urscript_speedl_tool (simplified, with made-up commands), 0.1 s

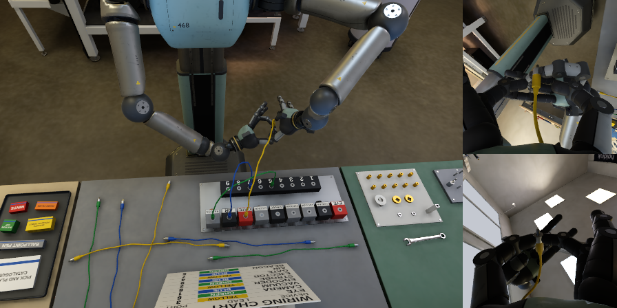R 206 817 700, 87 -32 37, -46 -27 85, 6, tips 0 -14 128, 23 79 145, 0 9 131, -23 81 144. L 201 806 686, -35 78 51, -34 41 -85, 32, tips 0 25 129, 23 -102 129, 0 -24 130, -23 -102 129. Base. Camera 1049, 4 83 56, 100 -5 0

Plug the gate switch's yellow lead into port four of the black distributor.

right: speedl(in_tool([0.000, 0.000, 0.000, 0.00, 0.00, 0.00]), a=5)
right: rq_move(255)
right: set_thumb([0.000, 0.000, 0.000])
right: set_index([0.000, 0.000, 0.000])
right: set_middle([0.000, 0.000, 0.000])
right: set_ring([0.000, 0.000, 0.000])
left: speedl(in_tool([-0.008, -0.010, 0.015, 0.00, 0.00, 0.00]), a=5)
left: rq_move(190)
left: set_thumb([0.000, 0.000, 0.000])
left: set_index([0.000, 0.000, 0.000])
left: set_middle([0.000, 0.000, 0.000])
left: set_ring([0.000, 0.000, 0.000])
set_base([0.000, 0.000, 0.00])
